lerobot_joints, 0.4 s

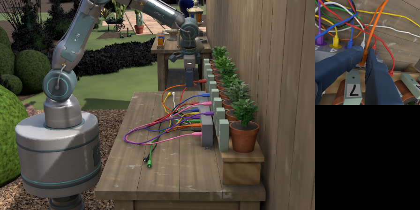R joints -3 22 99 15 58 -1, 569 83 150, 2 22 -97, 6 97 22, 11. Torso joints 106. Base. Camera 425 -1588 610, 0 95 -31, 100 -1 -3
{"j1.pos": -2.9, "j2.pos": 22.1, "j3.pos": 99.0, "j4.pos": 15.2, "j5.pos": 57.7, "j6.pos": -1.2, "grip.pos": 12, "t1.pos": 105.9, "forward.pos": 0.0, "left.pos": 0.0, "turn_left.pos": 0.0}

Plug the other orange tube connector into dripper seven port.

{"j1.pos": -2.4, "j2.pos": 24.3, "j3.pos": 96.5, "j4.pos": 15.2, "j5.pos": 58.2, "j6.pos": -1.7, "grip.pos": 0, "t1.pos": 105.9, "forward.pos": 0.2, "left.pos": 0.0, "turn_left.pos": 0.0}
